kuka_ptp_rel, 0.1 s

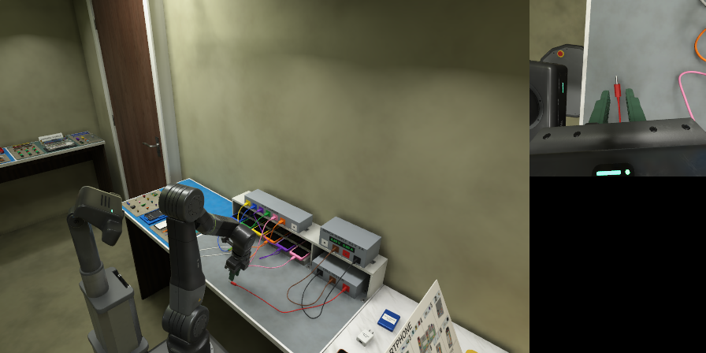R joints -18 12 113 18 54 -94, 349 92 53, -5 25 -97, 98 20 0, 24. Torso joints 324. Base. Camera -323 -737 1013, 65 63 -43, 70 -71 1

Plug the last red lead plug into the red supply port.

PTP_REL {A1 0.00, A2 0.43, A3 0.19, A4 0.14, A5 -0.58, A6 -0.24}
